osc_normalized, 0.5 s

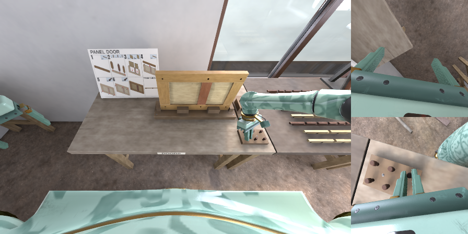R 388 -380 44, -43 -25 -87, -50 87 0, 12. L 302 496 263, 0 0 -100, -71 70 -1, 108. Base. Head 0 55. Camera 122 0 611, 57 0 -82, 0 -100 0

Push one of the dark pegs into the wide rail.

[0.010, 0.043, 0.205, 0.039, -0.069, -0.041, 1.00, 0.000, 0.000, 0.000, 0.000, 0.000, 0.000, -0.96, 0.000, 0.000, 0.000, 0.000, 0.000]
